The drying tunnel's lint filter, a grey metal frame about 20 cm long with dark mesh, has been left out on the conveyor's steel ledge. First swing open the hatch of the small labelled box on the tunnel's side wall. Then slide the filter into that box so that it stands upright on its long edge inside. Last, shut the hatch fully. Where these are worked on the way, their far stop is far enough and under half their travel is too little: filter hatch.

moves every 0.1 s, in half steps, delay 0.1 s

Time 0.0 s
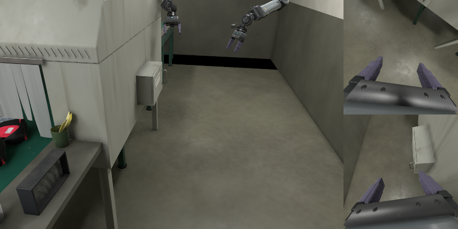C528 R505593743505572431400506499094e490535868 L609615716460590484469504595094e698539770

hold
B501500500
B503501499
B507503498
B511505497
B514506497
B517507496
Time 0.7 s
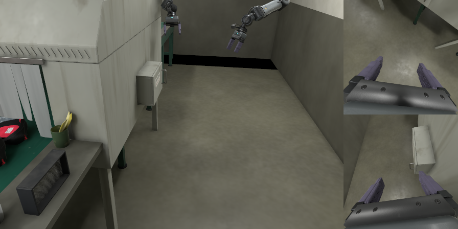C528 R505593741505572431400506499094e491535866 L609615713460590484469504595094e699539766

B520508494
B524510493
B527511493
B530512493
B533513491
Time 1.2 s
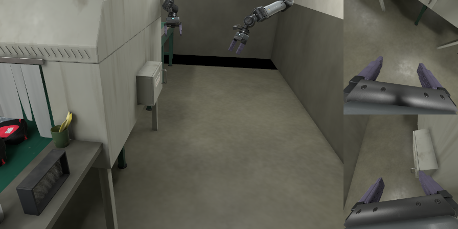C528 R506593729503572431400506502094e496535853 L610615699460590485472504596094e701539747

B536515490
B539516490
B542517489
B544518488
B547519488
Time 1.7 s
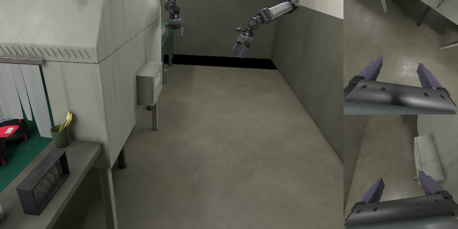C528 R508593713501572431400506505094e501535838 L610615679459590486475504597094e703539726

B549520487
B552521486
B554521486
B556522486
B558523485
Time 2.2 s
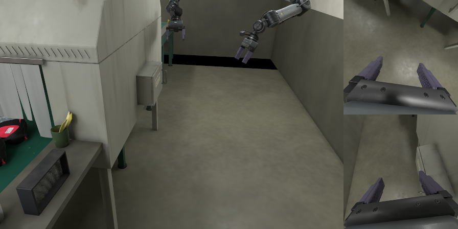C528 R509593689497572431401506510094e509535814 L610615649459590488480504598094e704539692

B561524484
B562525483
B563525483
B565526483
B566527483
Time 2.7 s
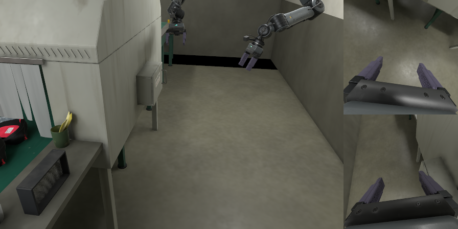C528 R509593659493572431402506516094e516535784 L607615614458590491486504599094e704539651

B568527482
B568527482
B569527482
B569527482
B570528482
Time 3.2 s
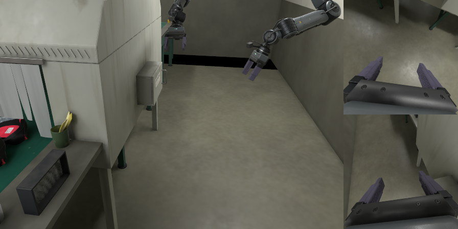C528 R506593626489572432403506523094e522535751 L601615575457590494493504600094e700539605

B570528482
B570528482
B570528481
B570528481
B570527482
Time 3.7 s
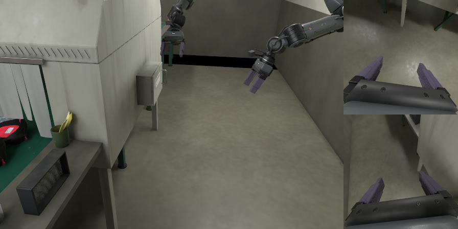C528 R502593593484572433405506530094e526535716 L592615535457590497500504600094e694539558

B569527482
B568527482
B567527482
B566526483
B565526483
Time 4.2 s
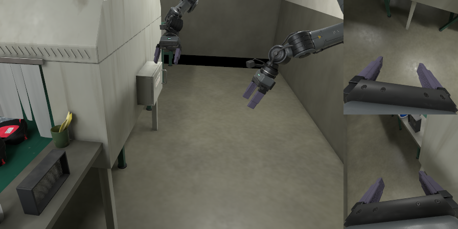C528 R495593560479572434407506536094e528535681 L581615496457590500507504600094e684539512

B564525483
B562525484
B560524484
B559523485
B557522485
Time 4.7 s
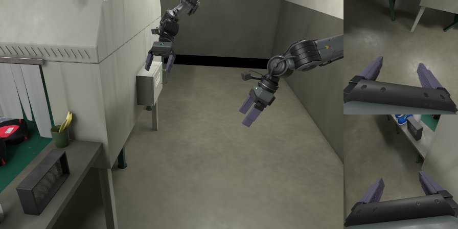C528 R486593531475572435410506542094e527535649 L568615461457590502513504599094e672539470

B554522486
B552521486
B550520487
B547519488
B544518488
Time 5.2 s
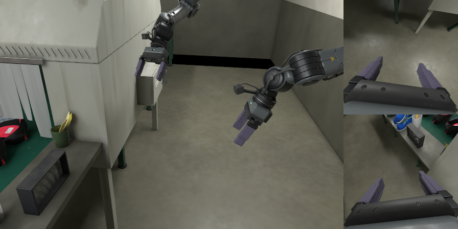C528 R476593504471572437412506547094e524535618 L554615429457590505519504598094e657539430

B542517489
B539516490
B536515490
B533513491
B530512492
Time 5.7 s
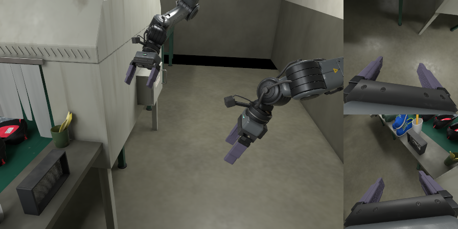C528 R469593486469572438414506551094e521535599 L544615409458590507523504597094e647539406

B527511493
B524510494
B521508495
B517507495
B514506496
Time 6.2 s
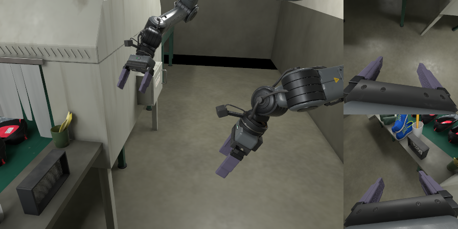C528 R464593476467572439415506553094e519535589 L538615397458590508525504597094e642539394

B511505497
B507503498
B503501499
hold
hold
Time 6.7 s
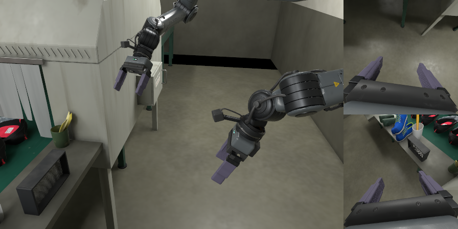C528 R463593472467572439416506554094e519535584 L535615392458590508526504597094e639539388

hold
hold
R500506500e500506500 L500506500e500506500
R500520500e500520500 L500520500e500520500
R500532500e500534500 L500532500e500534500
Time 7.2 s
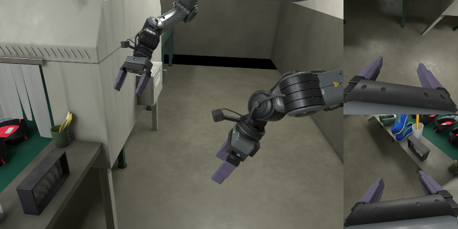C528 R463594472467572439416506554094e519537584 L535616392458590508526504597094e639541388

R500542500e500542500 L500542500e500540500
R500550500e503544499 L500550500e499544502
R500550500e503544499 L500550500e499544502
R500548500e501542498 L500548500e499542502
R500540500e500540500 L500540500e500540500
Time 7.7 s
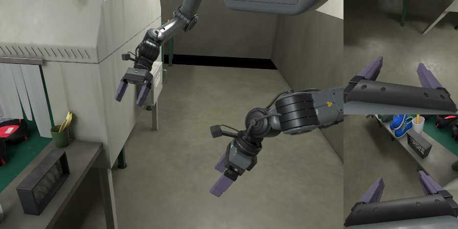C528 R463606472467572439416506554094e519547584 L535627392458590508526503597094e639550388

R500538500e500540500 L502538501e500540500
R500540500e500540500 L500540500e500540500
R500540500e500540500 L500540500e500540500
R500538500e500540500 L500538500e500540500
R500540500e500540500 L500540500e500540500
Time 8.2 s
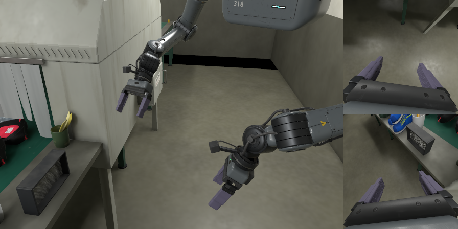C528 R463617472467572439416506554094e519558584 L535639392458590508526503597094e639561388

R500540500e500540500 L500540500e500540500
R500538500e499540502 L500538500e500540500
R500538500e499540502 L500538500e501540498
R500532500e497538503 L500534500e501538496
R500520500e497530503 L500520500e501530496
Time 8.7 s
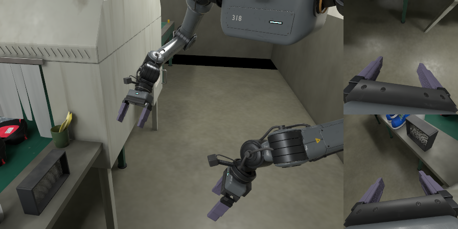C528 R463629472467572439416506554094e519571584 L535650392458590508526504597094e639575388

R500508500
hold
hold
L500504500
hold
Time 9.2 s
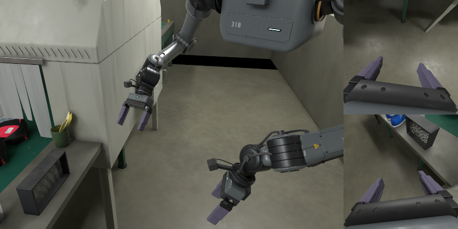C528 R463630472467572439416506554094e519573584 L535652392458590508526504597094e639576388

R498502499500502500460 L499500502500500500460
R491504495499506502460 L493500508499494504460
R484508491499512504460 L490500513500488508460
R477510487499518504500 L485500521499484510500
R472512483498524506500 L482500526498480512460
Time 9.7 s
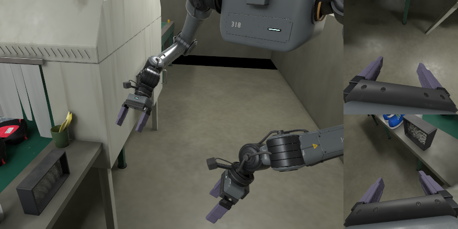C528 R460631471462571441420505559092e521576581 L533652394454589505520505598079e641578390

R465514479500528508460 L475500532497476516461
R460518479500530508460 L475498534497474518500
R459518477500532508472 L472498535497472518500
R457518476499534510500e503538438 L470498535498470518500
R457518476497536510500e481532440 L472498535498470520500
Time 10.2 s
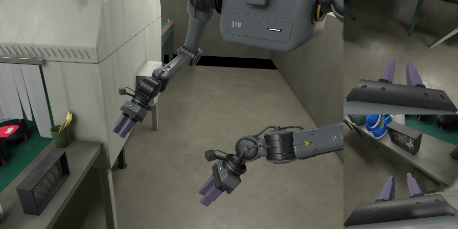C528 R450636465442567454438501579028e526587566 L526652403442581491495508600033e644584400

R458518479497536510500e467528437 L474498538496470520500
R458516479499534510500e463526430 L474498538497470518500
R457516478499534510500e463522424 L472498535497470518500
R457518478500534508500e463520417 L473496533496470520500e462526543
R460518479500534508500e464516413 L475498534496470520500e453522538
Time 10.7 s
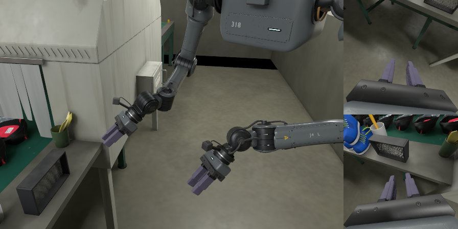C528 R439640459426561472464499593028e518593552 L520651412435571473469507595033e641590410

R460516479499534510500e466512408 L477498533497470518500e448524545
R460516479499534510500e469506404 L478496531497472518500
R462516480498534508500e472500403 L480496529497476516500
R466514481498532508500 L484498524498478514500
R470512482498528506500 L488500517497484510500
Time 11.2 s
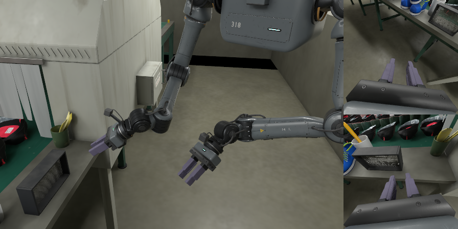C528 R427645453416554499498499600028e509595521 L513650422433558453444502583033e627597425

R476512484498524506500 L493498510498490506500
R483510488501518504500 L496498505499494502500
R490506493501512503500 L499500504499496502500
R495504496
R496502501500502500500
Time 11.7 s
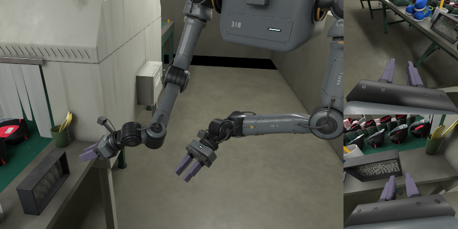C528 R422648450415550513515500599028e508593507 L511650424435554447437500578033e623598430

hold
hold
hold
hold
R487508502
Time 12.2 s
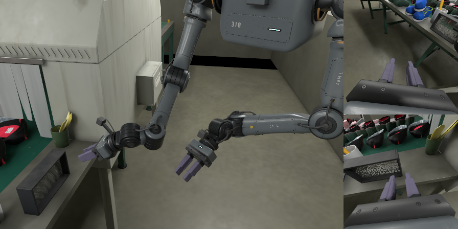C528 R422648450415550514516500599028e508593506 L511650424435554447437500578033e623598430

R472514502
R461518503 L498500499
R457520503
R456520505500498500500
R456518507
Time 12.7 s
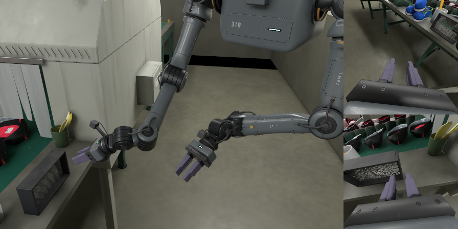C528 R414652450415550514516500599028e505591503 L511650424435554447437500578033e623598430

R460516506
R465512504
R474510502
R482506505
R489504503
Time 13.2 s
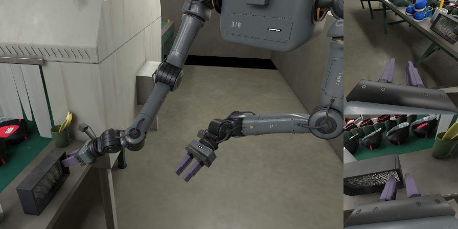C528 R404656452415550514515500599028e500588499 L511650424435554447437500578033e623598430

R494502500
R496502499
hold
hold
R502500501500500500472
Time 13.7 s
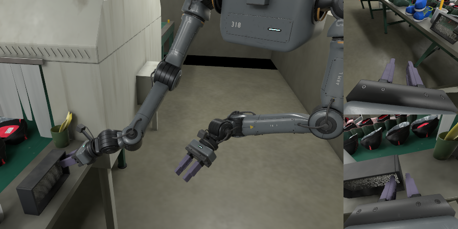C528 R402657452415550513515500599028e499587498 L511650424435554447437500578033e623598430

hold
hold
hold
hold
hold
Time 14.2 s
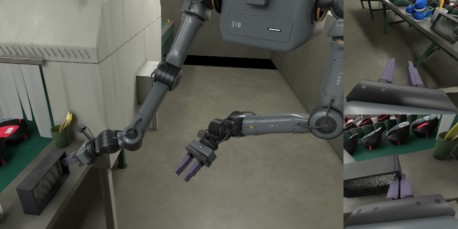C528 R403657452415550513515500599007e499587499 L511650424435554447437500578033e623598430

hold
hold
R503482499
R511464499
R531458495
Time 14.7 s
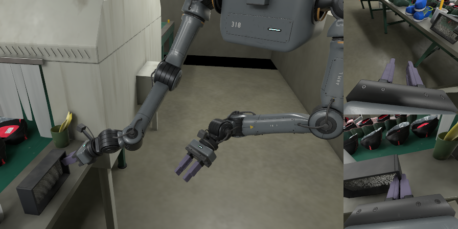C528 R403654452415550514515499599007e500588502 L511650424435554447437500578033e623598430

R552464493
R574474490
R588482488499498502500
R587490496499492502500
R579500510499482502500
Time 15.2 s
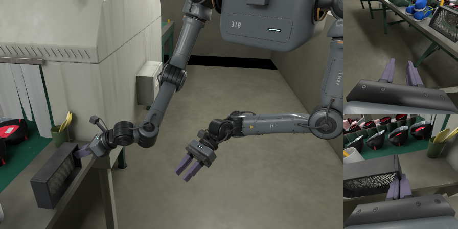C528 R419647450415550513514499599007e506592508 L511650424435554447437500578033e623598430

R557508526499474502500
R537514535500468500500
R529516536498464499500
R529518536497464501500
R532518537499464502500
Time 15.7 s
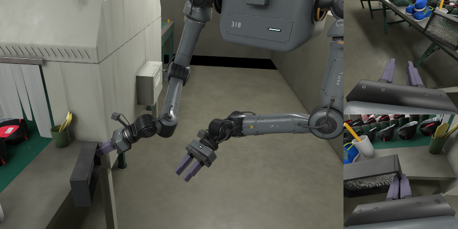C528 R434649456414550491489500599007e510595533 L511650424435554447437500578033e623598430

R533518535500464500500
R533518535498464499500
R532516537498464499500
R534518538500464500500
R534518538500464500500
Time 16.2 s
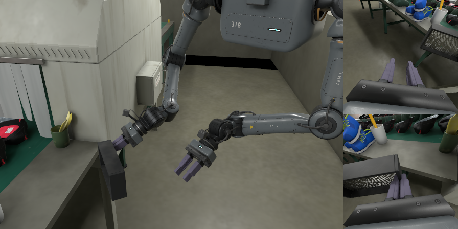C528 R443654466422550462456500590007e505586560 L511650424435554447437500578033e623598430

R535518536498466499500
R535516536498466499500
R535516536500466500500
R532516537500466500500
R530514532500470500500
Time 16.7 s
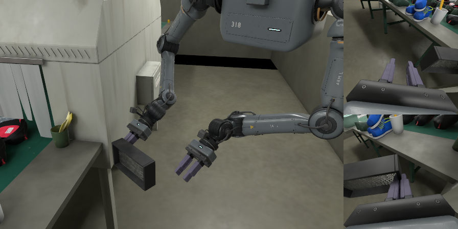C528 R453658476439550439429500570007e498573575 L511650424435554447437500578033e623598430

R525512529500474500500
R521510521498482499500
R514506515498488499500
R508502507500492500500
R501500503
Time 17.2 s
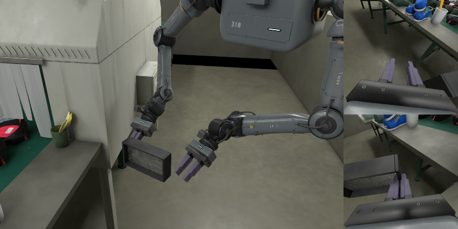C528 R460662484454550427415500553007e494566579 L511650424435554447437500578033e623598430

R500500500
hold
hold
hold
hold
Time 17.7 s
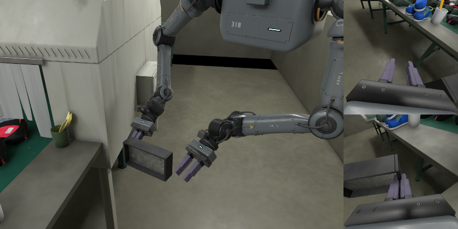C528 R460662484455550426415499552007e494566579 L511650424435554447437500578033e623598430

B496496494
B489491483
B481484470
B474478458
B468473449
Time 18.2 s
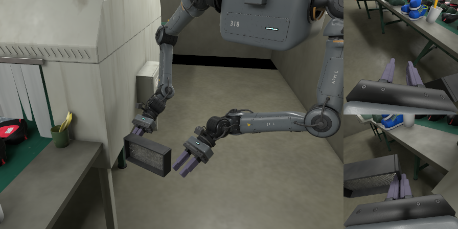C528 R460662495451550428417500556007e498566589 L508650433432554450441500581033e620598434

R501500504498500499500 B462468440
B457465433
B453463428
B451462425
B451461424
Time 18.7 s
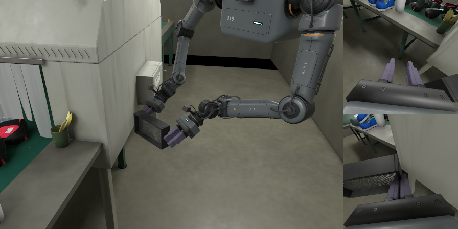C528 R468662560434550443435500576007e534566645 L499650487422554470464500593033e606598461

B452462425
B454463428
B457466433
B462469440
B467473448
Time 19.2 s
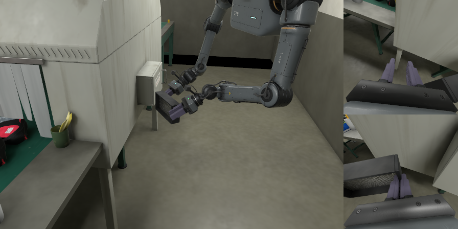C528 R495662622421550463458500591007e580566684 L505650543416554492491500600033e601598488

B474478458
B481484470
B489490482
B496496492
B501494494
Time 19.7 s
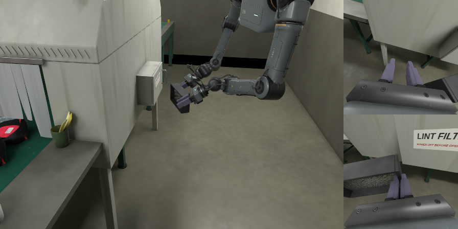C528 R513662646418550473469500595007e600566696 L513650567416554503503500600033e601598498

B504484489
R498498506 B506472480
B507462471
B507453464
B508446459
